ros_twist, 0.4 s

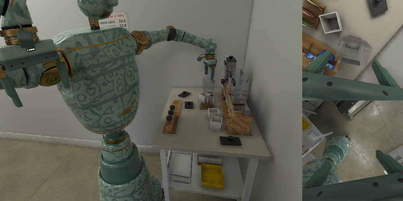R 250 -341 456, 0 0 -100, 0 -100 0, 110. L 284 711 158, 1 -1 -100, -68 73 -2, 100. Base. Camera 730 -490 610, -58 68 -45, 79 61 -10

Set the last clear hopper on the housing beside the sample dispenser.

right_twist: {linear: {x: 0.000, y: 0.000, z: 0.000}, angular: {x: 0.00, y: 0.00, z: 0.00}}
right_gripper: {position: 0.110}
left_twist: {linear: {x: -0.002, y: 0.000, z: -0.023}, angular: {x: 0.01, y: 0.02, z: 0.00}}
left_gripper: {position: 0.109}
cmd_vel: {linear: {x: 0.000, y: 0.000}, angular: {z: 0.000}}
